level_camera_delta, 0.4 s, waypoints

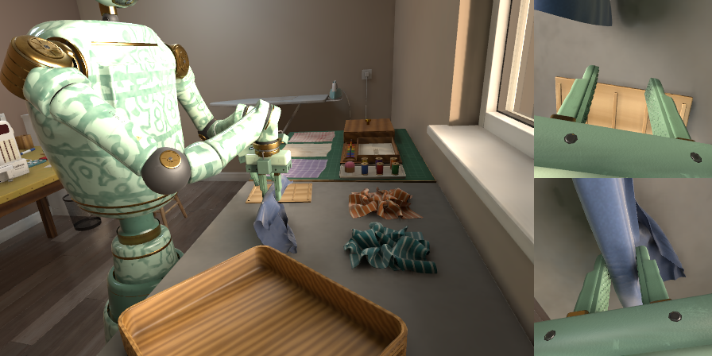R -15 345 858, 2 100 5, 95 0 -31, 26. L -36 361 1033, 23 92 -31, -91 32 28, 48. Base. Camera 454, -3 33 95, 100 8 0

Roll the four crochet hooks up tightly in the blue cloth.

R498468501500500500497 L489500504495501492500 B500500500
